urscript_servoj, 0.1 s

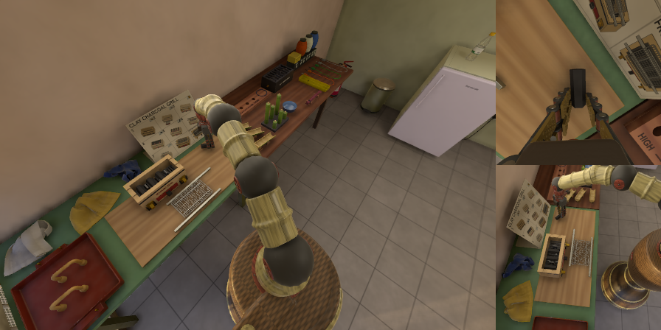R joints 16 59 18 47 0 55 -78, 793 -213 46, 0 0 -100, 89 -46 0, 29. Torso joints 252. Base. Camera 38 141 953, 43 -38 -82, -66 -76 0
servoj([0.2734, 1.0327, 0.3084, 0.8273, 0.0012, 0.9663, -1.3624])
rq_move(199)
set_torso([0.252])
set_base([0.000, 0.000, 0.0000])

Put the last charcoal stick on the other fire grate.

servoj([0.2622, 0.9892, 0.3113, 0.8537, -0.0122, 0.9778, -1.3874])
rq_move(210)
